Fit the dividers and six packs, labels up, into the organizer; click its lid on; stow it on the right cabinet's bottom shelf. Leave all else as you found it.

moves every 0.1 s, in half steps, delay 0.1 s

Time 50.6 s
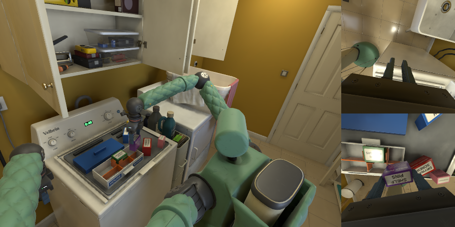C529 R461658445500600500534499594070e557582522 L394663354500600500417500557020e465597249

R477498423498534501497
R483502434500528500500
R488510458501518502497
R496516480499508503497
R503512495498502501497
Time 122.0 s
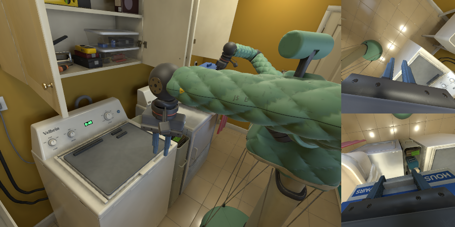C529 R592587557482598510452500412070e694553636 L499588348500600500402500521020e604522277

R532484560500508506500
R538480582500510506500
R525476597503512505500
R503472603503512503500e542522494
R468470593e503500497
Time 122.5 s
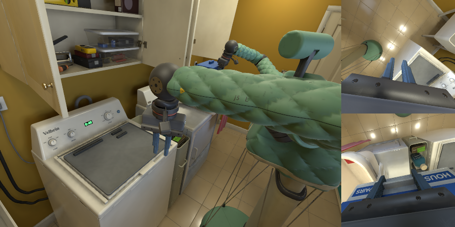C529 R599584576482598511445499417070e712562635 L500588348500600500402500521020e605522277

R439466584e477486501
R419464568
R413464555
R407466552
R409468548504500507500e420474503
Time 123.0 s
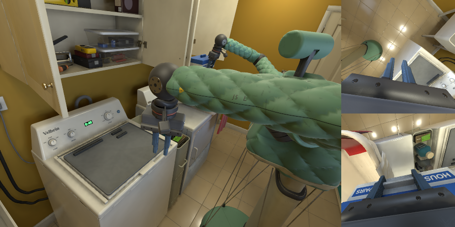C529 R580577597484598511443500418070e700558637 L499588348500600500402500521020e604522277

R407470545e418470501
R405472545e411472498
R401476544e409472496
R398480543e404478494
R396484540e404482492
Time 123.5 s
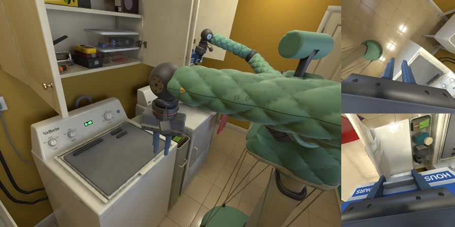C529 R555573610483598511443500418070e679551637 L500588348500600500402500521020e605522277

R395486538e399482489
R397486536e400480485
R400486535e403480482
R405486539
R413488539
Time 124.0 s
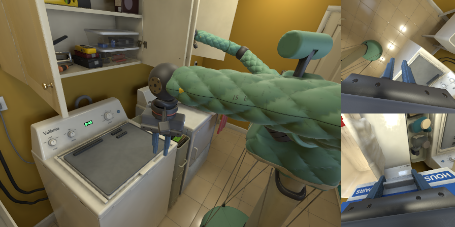C529 R527572621483598511443500418070e657547633 L499588348500600500402500521020e605522277

R419488541
R423492540
R429492542
R431492542e418494474
R433492543e415494469
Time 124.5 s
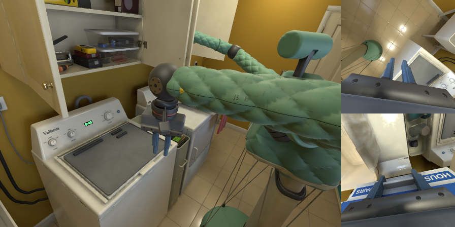C529 R507572633483598511443500418070e639546628 L499588348500600500402500521020e606522277

R431492542e410496465
R431492542e407500462
R431490542e404500459
R432492545e400504451
R436492541e399504447 Le473498498
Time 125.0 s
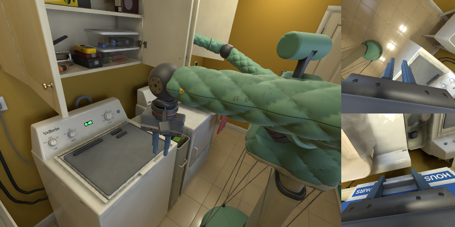C529 R488573645483598511443500418070e619546618 L499588348500600500402500521020e606523277

R449494533e409506450
R460496523e422506454 Le473496498
R480504513e441514466
R491504503e461508478 Le471494498
R502512501e474518490
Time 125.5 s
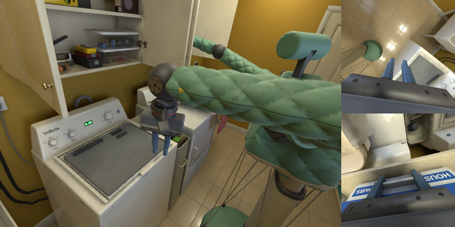C529 R477575652483598511443500418070e607548612 L499589348500600500402500521020e606523277

R501504498e474510490 Le469490499
Re475514493
R502500499e472506488 Le470496497
Re474508488
Re473506486 Le473498500
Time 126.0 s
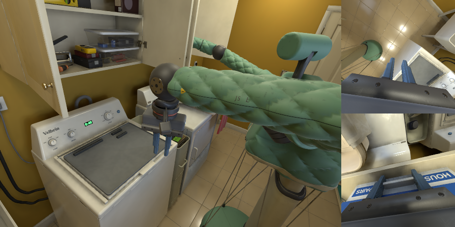C529 R477577652482598512443500418070e607548612 L500588347500600500402500521020e606522277

Re472510488 Le475498501
Re474506490 Le475490499
Re474506490 Le474496496
hold
hold
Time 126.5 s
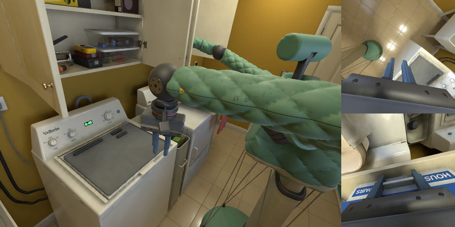C529 R477577652482598512443500418070e607548612 L499588348500600500402500521020e606522278

R502502501499498498516
R504498499
R513494491
R528488483501500502500
R542484477
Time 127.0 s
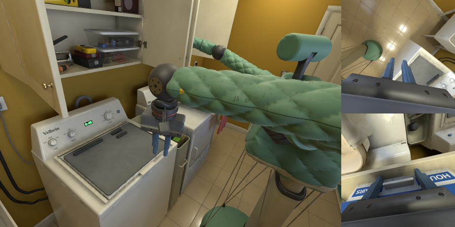C529 R478577651483598512444500417086e610548613 L499588348500600500402500521020e606522278

R554484472499500502504
R567486464
R577488458500500500505
R585490454
R590494452498500499506
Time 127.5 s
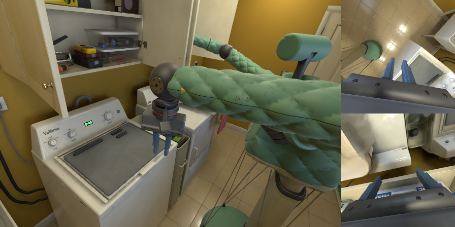C529 R494574642482598513444500417095e630547624 L500588348500600500402500521020e606522278

R591496452e573500528
R594496451499500498504
R596494449
R591494452498500499504
R582494458
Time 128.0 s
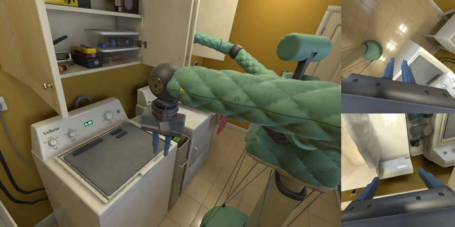C529 R517573629482598513443500418109e653547632 L499588347500600500402500521020e606522278

R569496464
R549498475
R532498484e514498502
R516498494
hold
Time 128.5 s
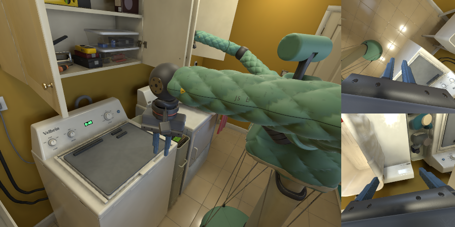C529 R531572621482598512444500417109e662548634 L499588348500600500402500521020e605522278

hold
hold
R506498500
hold
hold
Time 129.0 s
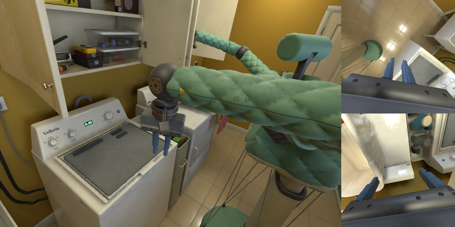C529 R531572621483598512443500418109e663548634 L499588348500600500402500521020e606522278

hold
hold
hold
hold
hold
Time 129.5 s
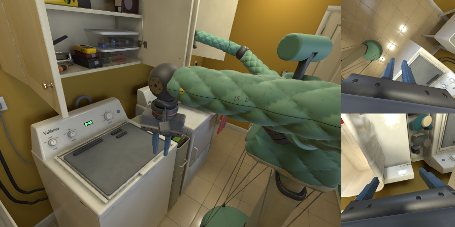C529 R531572621483598512444500417109e663548634 L499588348500600500402500521020e605522278

hold
hold
hold
hold
hold
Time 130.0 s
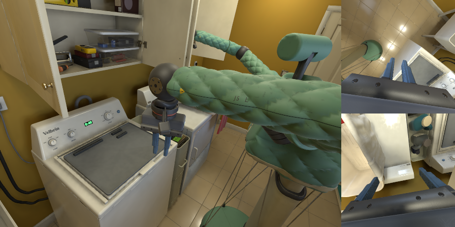C529 R531572621483598512444500417109e663548634 L499588348500600500402500521020e606522278

done
